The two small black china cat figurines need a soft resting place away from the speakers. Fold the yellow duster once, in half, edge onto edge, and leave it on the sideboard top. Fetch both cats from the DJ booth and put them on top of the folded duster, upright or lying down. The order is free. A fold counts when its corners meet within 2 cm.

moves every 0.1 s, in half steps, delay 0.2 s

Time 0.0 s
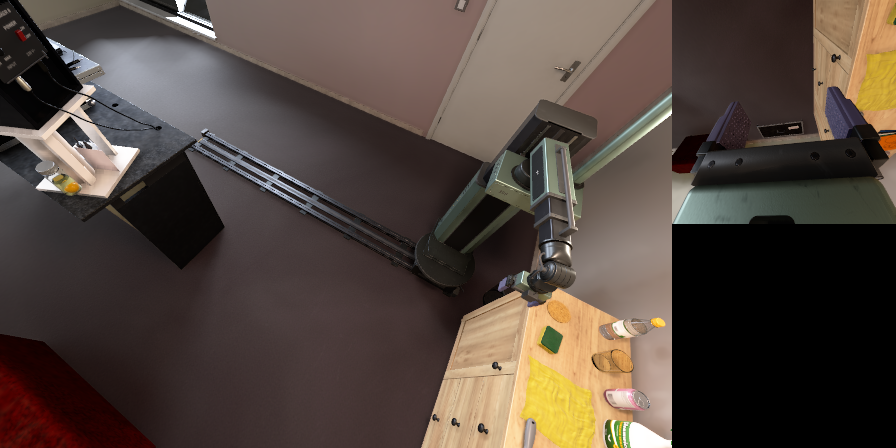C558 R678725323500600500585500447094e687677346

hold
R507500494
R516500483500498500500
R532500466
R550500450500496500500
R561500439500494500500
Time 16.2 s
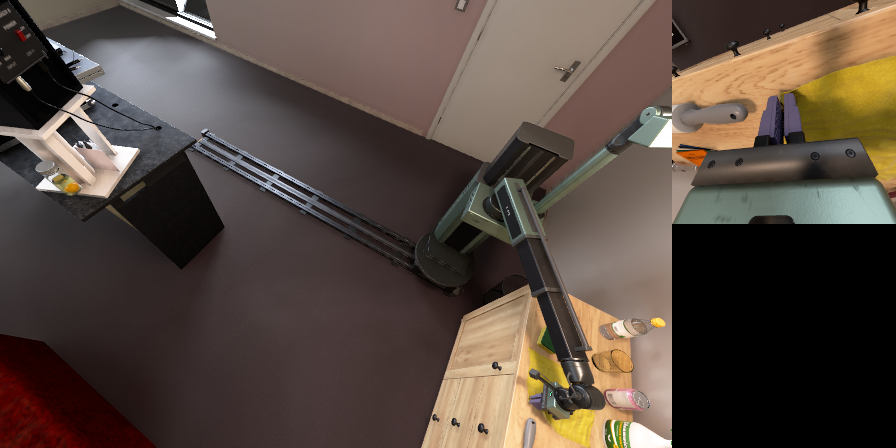C558 R704782240477596487562525575006e715734271

R523476512481516524500
R524474515481518524500
R531478518481520520500
R541482522479522513500
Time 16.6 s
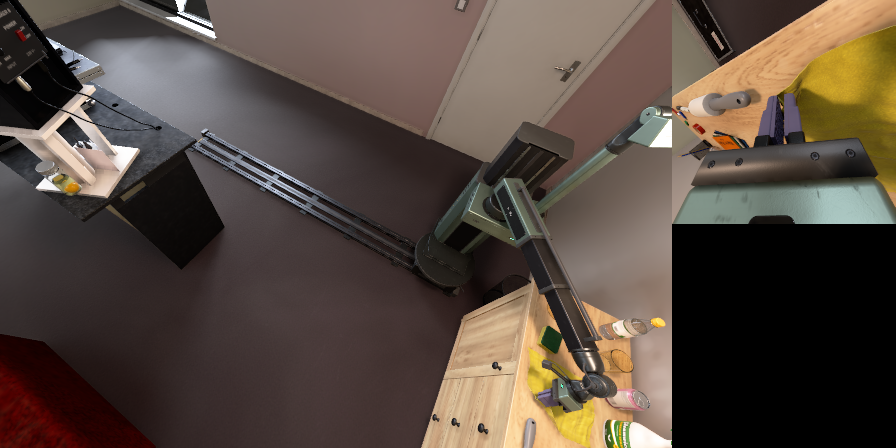C558 R710777243457587477564547561006e729734278

R548482529476522509500
R551482533477524508500
R552488536480522502490
R553496538483516495500
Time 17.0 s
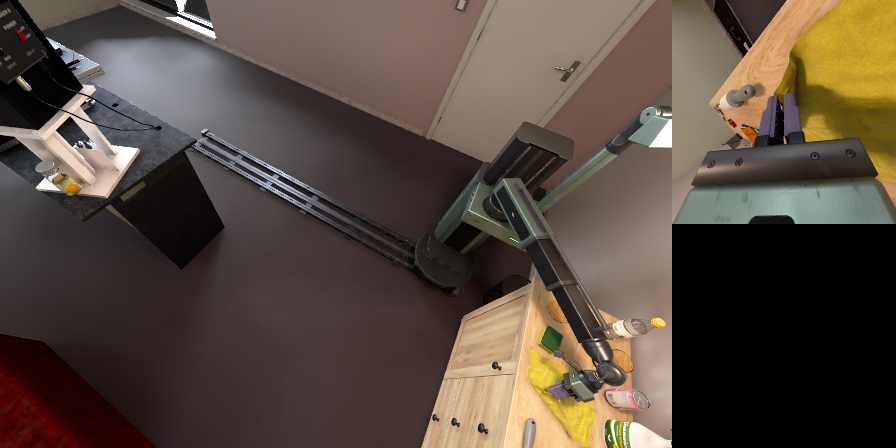C558 R718773248446579472567561543006e742734286

R551504544485512489500
R546510546490508483500
R536518548495500476500
R527522549497492472500
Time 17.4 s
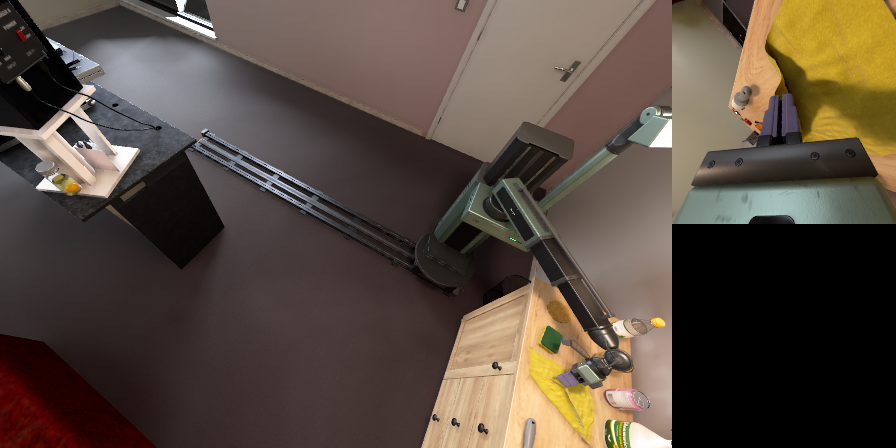C558 R731772258445577468574563523002e753734297

R514522548496486468500
R502520546497482466500
R486516542500480470500
R476512535501478472500
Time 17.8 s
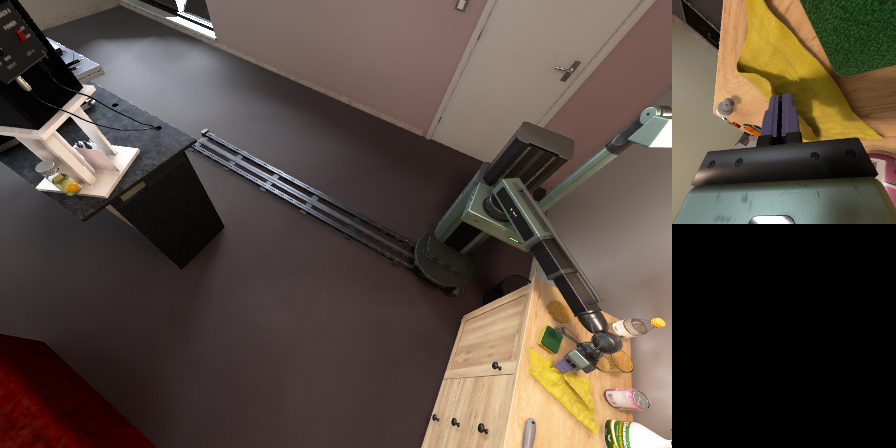C558 R736776269465586463585546527002e750734310

R469510530502476475500
R468506528501476477500
R470502524500478480500
R476500520501484483500
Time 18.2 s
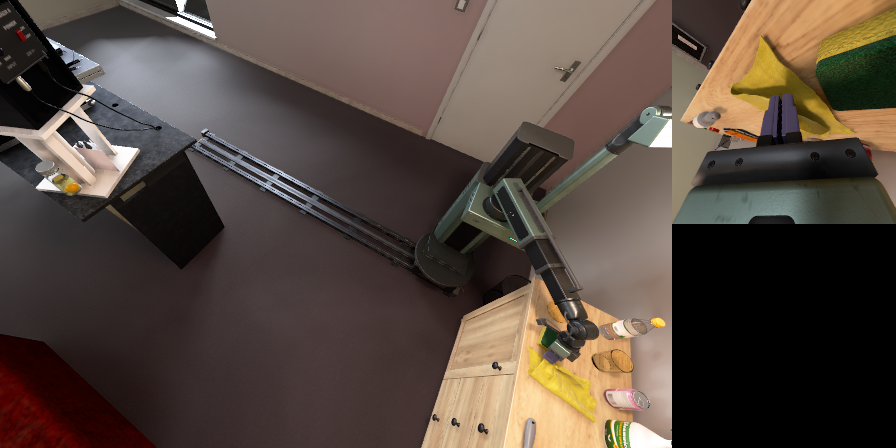C558 R731779276488591460587530540002e736734320

R486500512500492489500
hold
hold
hold
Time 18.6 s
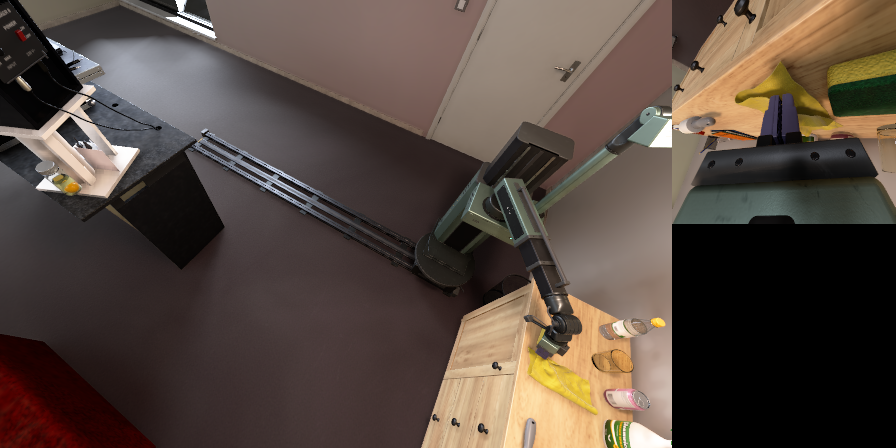C558 R726779280504591459584519551002e725734325

hold
R499506502509490504500
R497512503517480505500
R497514503521478507500
R496512505521476507500
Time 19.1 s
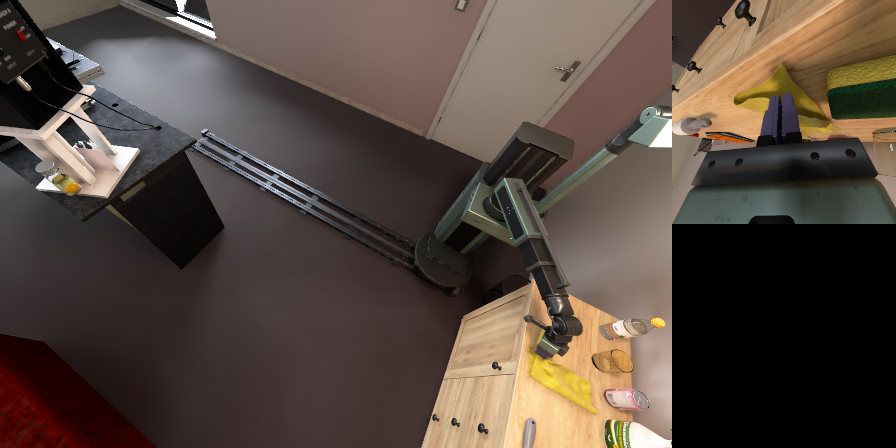C558 R726780280504593464581518556002e725734324

R494510504523474508500
R494510504523474508500
R495508502523476508500
R494506504523476508500
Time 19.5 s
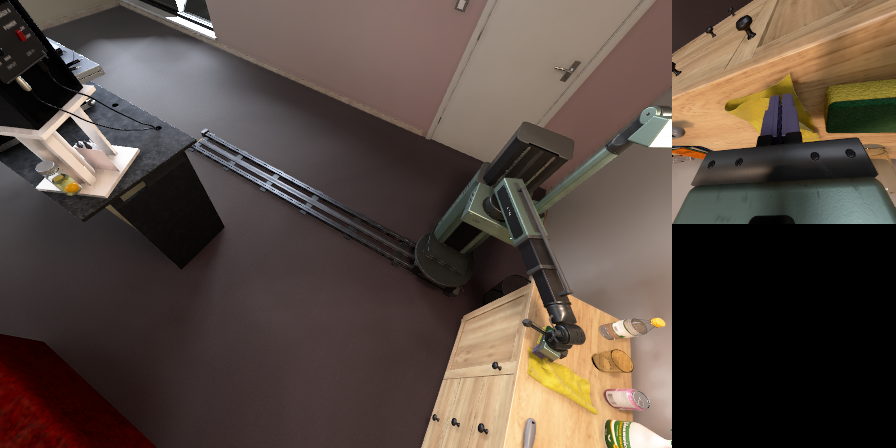C558 R725782281504598480568511573002e723734317

R494502504523476508500
R497500503519480506500
R497500501509490504500
hold
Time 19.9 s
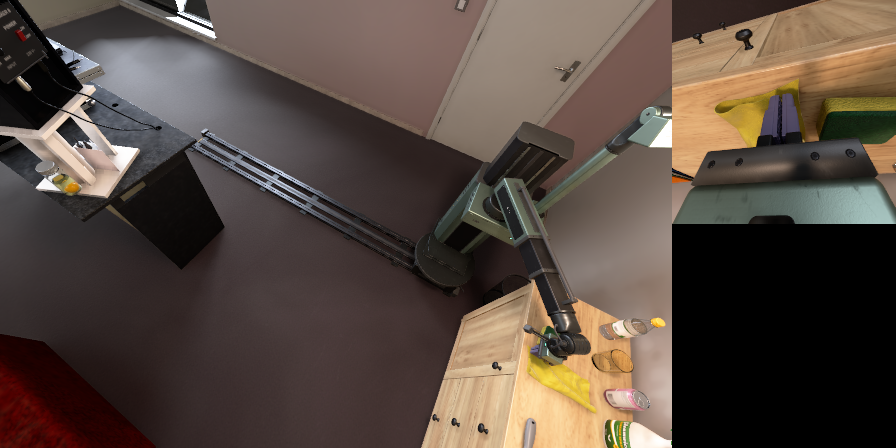C558 R723783282501600498553502585002e724734309

hold
hold
R502500501500498500516
hold
hold
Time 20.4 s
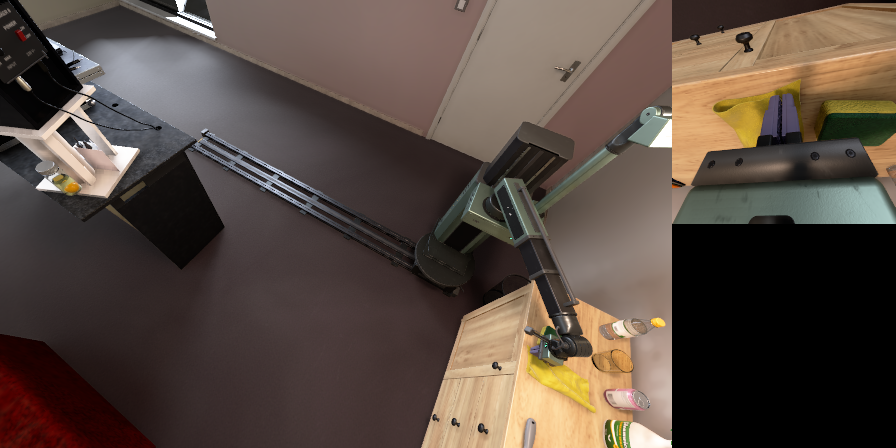C558 R723783282500600500551500586002e724734307

R500500500500502500500
hold
hold
hold
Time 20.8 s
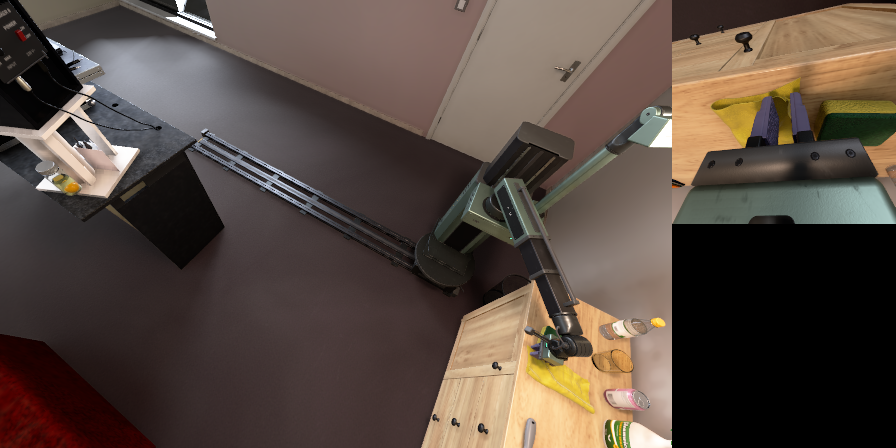C558 R723783282500600500551500586018e724734307

R500498500
R498490499e499490497
R500478500e499478497
R500466500e501466498
R500456500e499460497
R500448500e499456497
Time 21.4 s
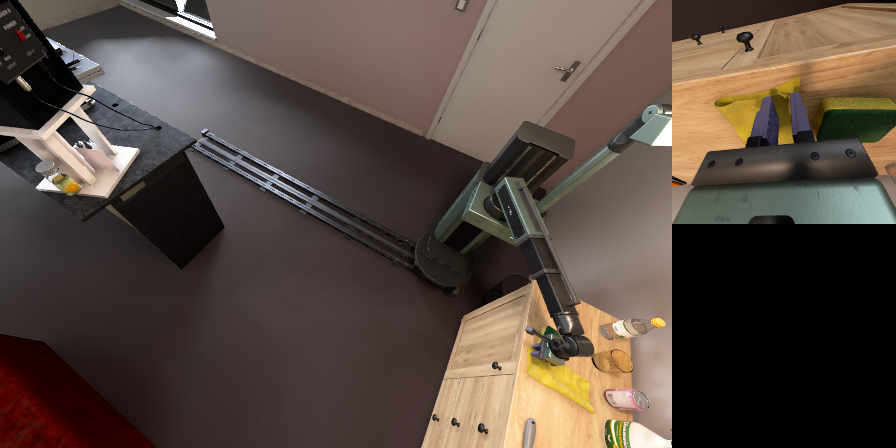C558 R723781282500600500551500586018e724732307

R500442500e501456498
R500442500e501458498
R500444500e499458497
R500442500e499458497
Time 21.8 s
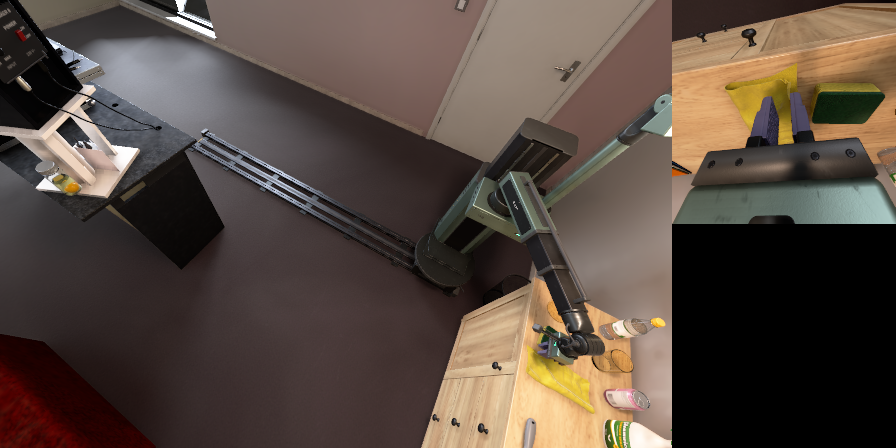C558 R723771282500600500551500586018e724722307

R500444500e499458497
R500444500e499458497
R500444500e499458497
R500446500e501458498
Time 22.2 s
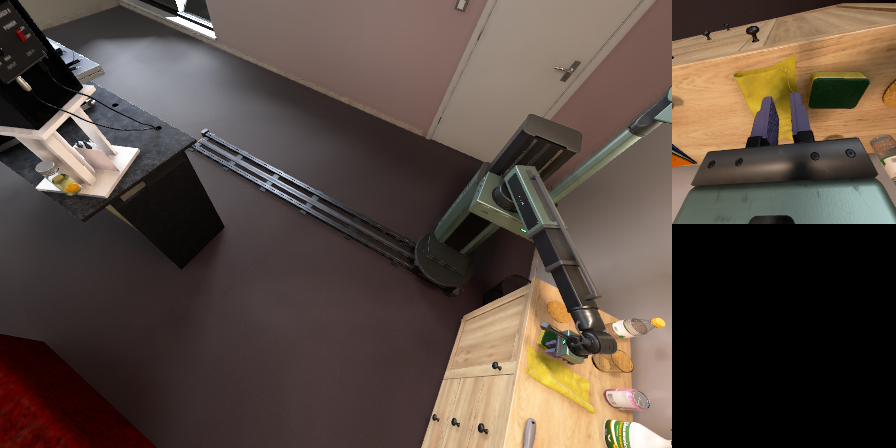C558 R723762282500600500551500586018e724712307

R500446500e501458498
R500444500e499458497
R500444500e499458497
R500444500e499458497
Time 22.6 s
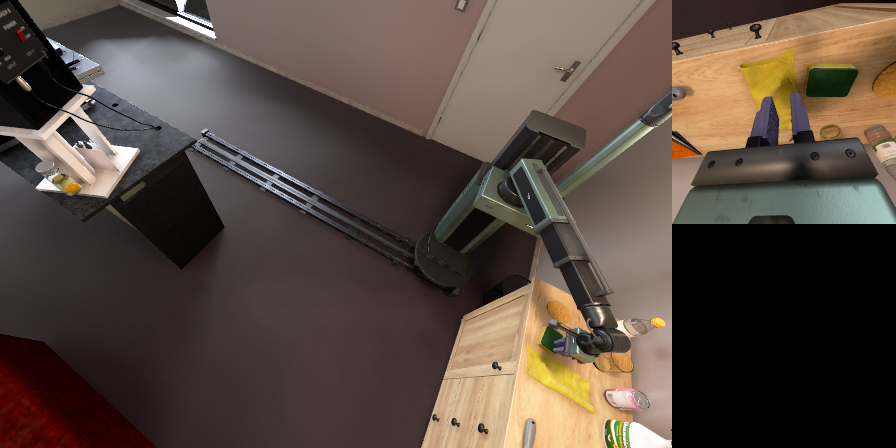C558 R723751282499600500551500586018e724702307

R500448500e501458498
R500456500e501458498
R500470500e499470497
R500488500e499488497
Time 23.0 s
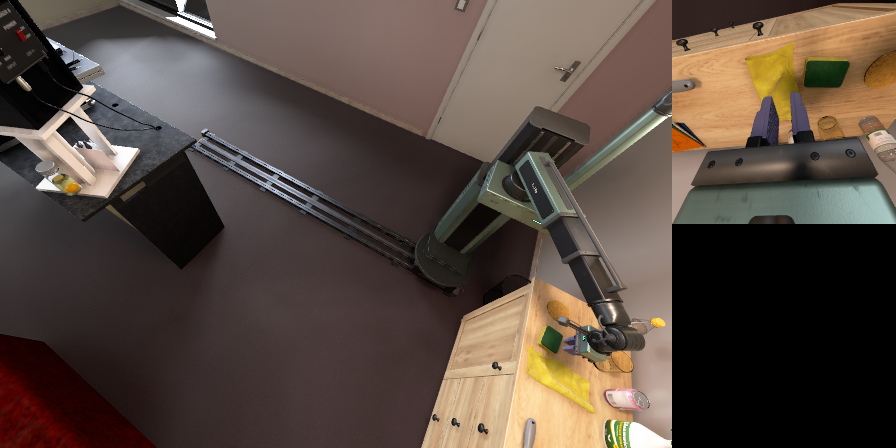C558 R723741282500600500551500586018e724692307

hold
hold
R507500499499498502505
R512500497497496503510
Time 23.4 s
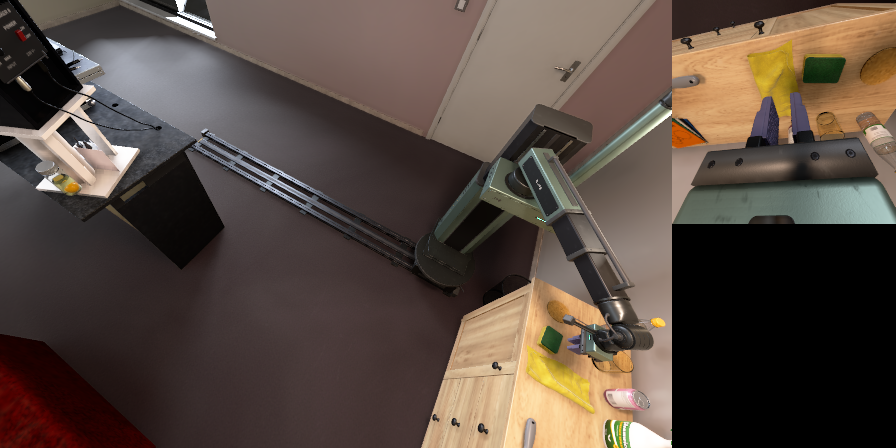C558 R723737282500600500551500586018e724688307

R515500496495494502500
R514500497495494502500
hold
R503500499
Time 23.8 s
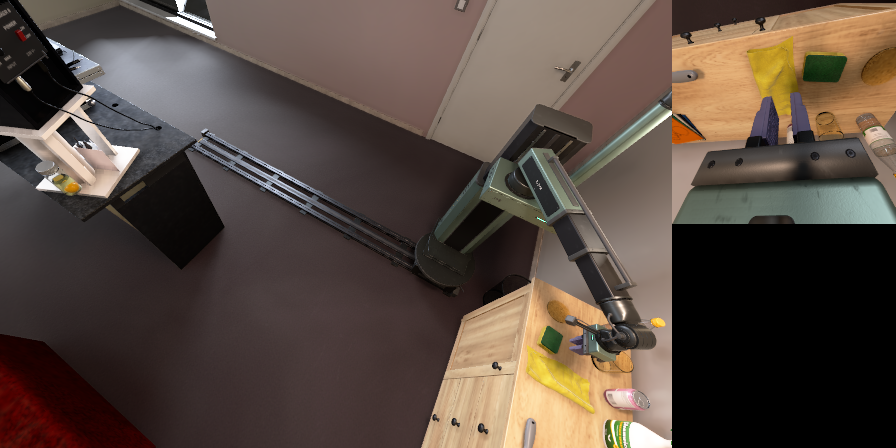C558 R726737282498600498548503587025e727688308

hold
R500500500
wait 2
R500502500
R500510500e501510503
R500522500e501522503
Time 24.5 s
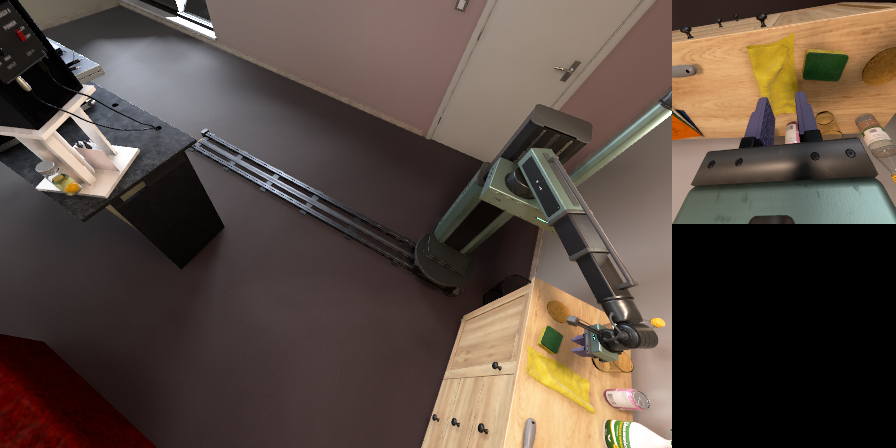C558 R727737281498600496547504588028e728688308

R500532500e501532503
R500542500e499538502
R500552500e499542502
R500556500e499544502
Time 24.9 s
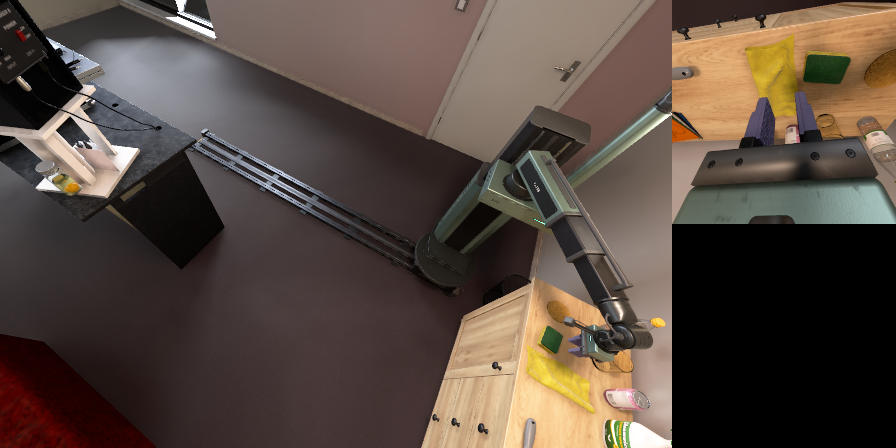C558 R727741281498600496547504588028e728693308

R500556500e499542502
R500554500e499542502
R500556500e499542502
R500556500e499542502
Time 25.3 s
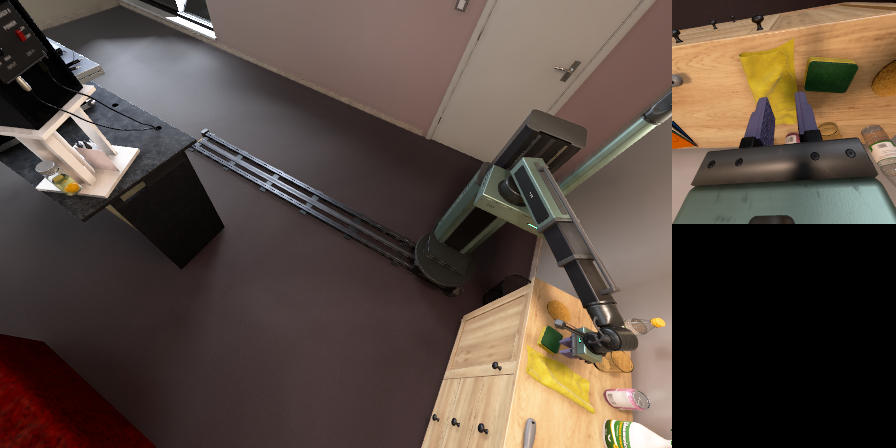C558 R727751281498600497547504588028e728703308

R500554500e499542502
R500558500e499542502
R500556500e499542502
R500558500e499542502
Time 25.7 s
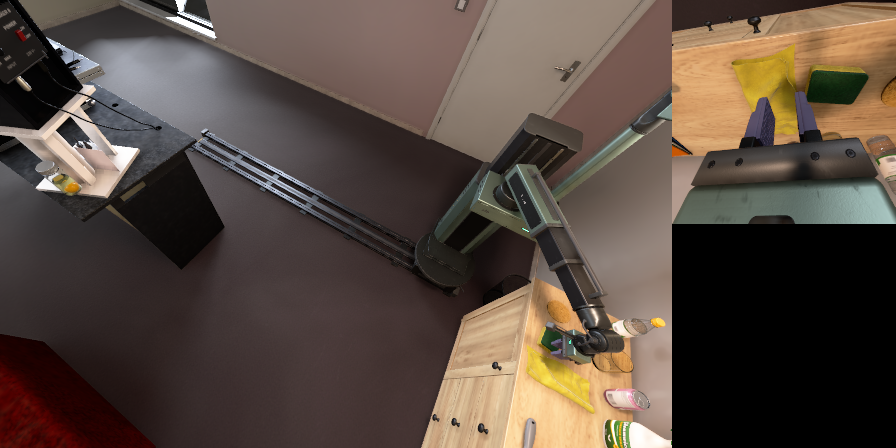C558 R727760281498600497547504588028e728713308

R500554500e499542502
R500556500e499542502
R500556500e499542502
R500554500e499542502
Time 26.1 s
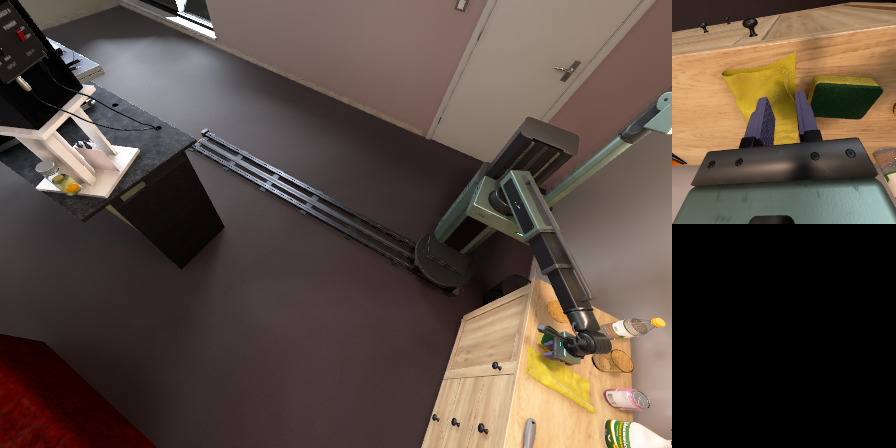C558 R727770281498600497547504588028e728723308

R500554500e499542502
R500548500e501542503
R500536500e501538503
R500522500e501522503
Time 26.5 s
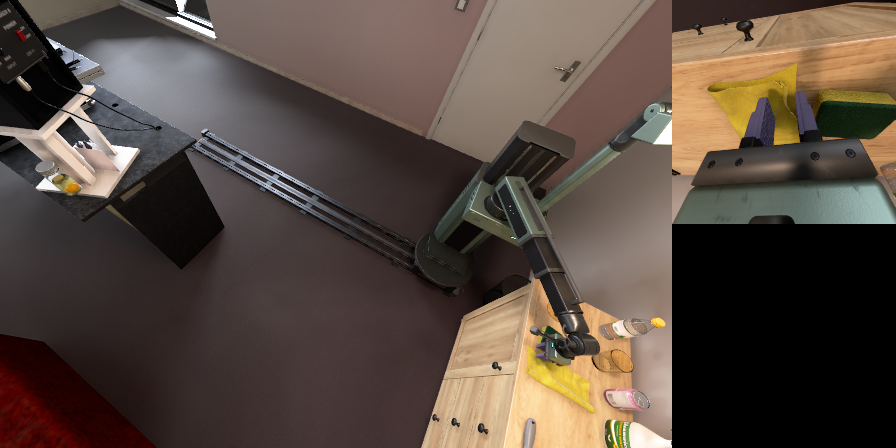C558 R727781281498600497547504588028e728733308

hold
hold
hold
R500500500500500500490
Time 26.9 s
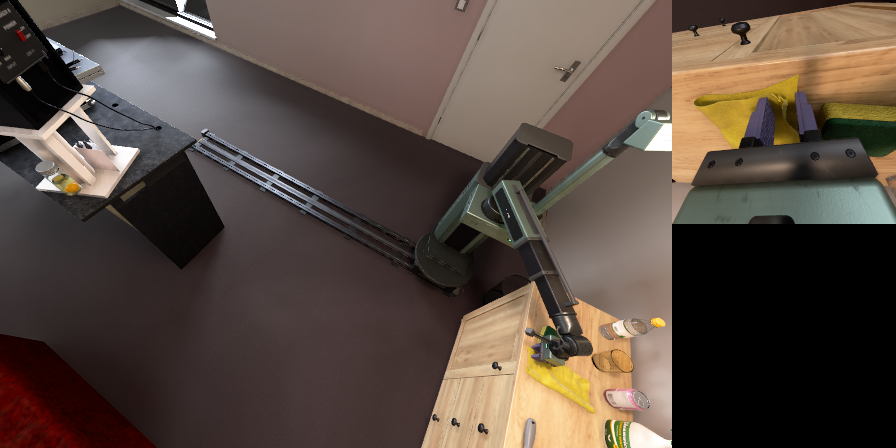C558 R727787281498600496547504588028e728738308

R500500500500500500487
hold
R500500500500500500481
hold
R500500500500500500472
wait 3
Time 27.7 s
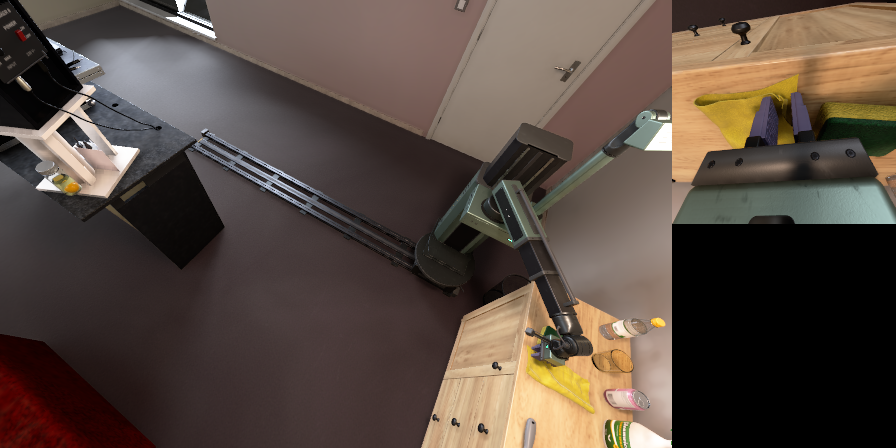C558 R727787281498600496547504588013e728738308

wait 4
R500498500
R500492500e499492502
R500486500e499486502
hold
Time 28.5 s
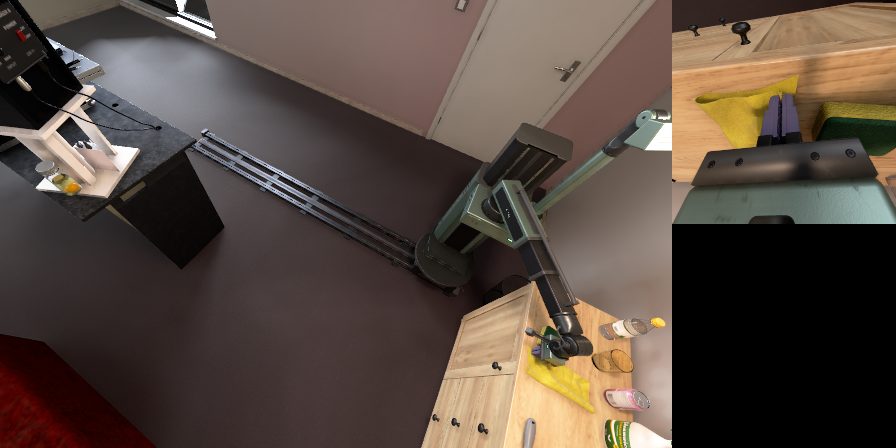C558 R727786281498600496547504588002e728738308

hold
hold
R501500503491510496500
R502498505482518490500
